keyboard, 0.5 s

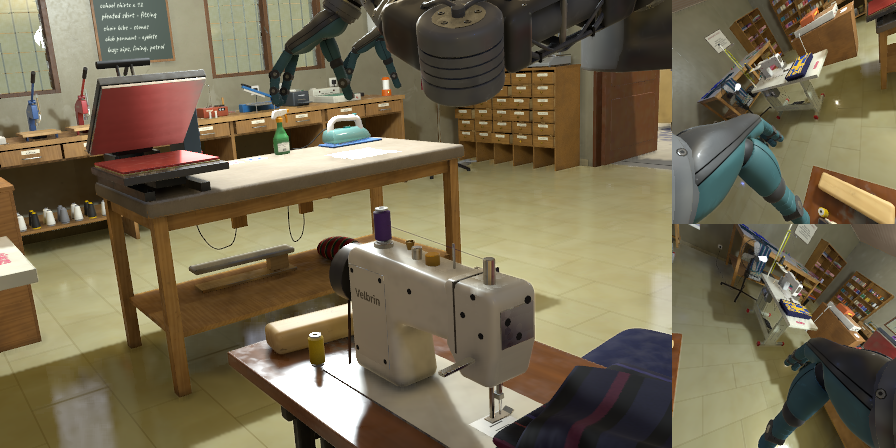R 73 71 1563, 0 100 0, -98 0 19, 96, tips 15 -12 123, 21 106 124, 4 106 125, -13 107 122. L -42 63 1172, 0 100 0, 98 0 -19, 96, tips 15 12 123, 21 -106 124, 4 -106 125, -13 -107 122. Base. Camera 1268, -2 24 97, 100 8 0

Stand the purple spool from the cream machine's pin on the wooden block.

B -12 -11 -4.6
